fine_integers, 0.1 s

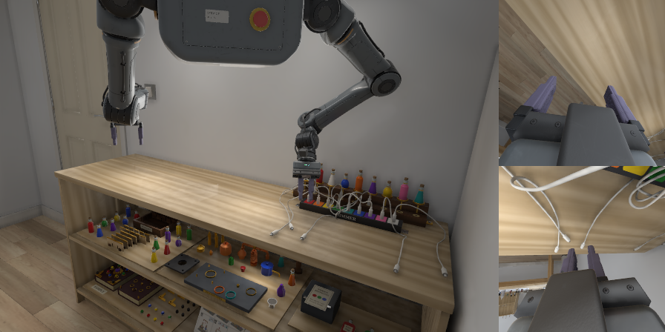R 100 -290 95, -52 17 -84, -35 -94 3, 23. L 544 347 206, 0 0 -100, 0 -100 0, 94. Base. Camera -800 120 479, 94 -22 -28, -21 -98 3
10019,-29042,9514,-28923,5334,8665,2349,54400,34711,20586,-31410,2,0,9400,0,0,0

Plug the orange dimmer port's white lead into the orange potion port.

8336,-25770,7700,-27907,4976,10895,2349,54411,34725,20596,-31415,5,-2,9400,3,4,2
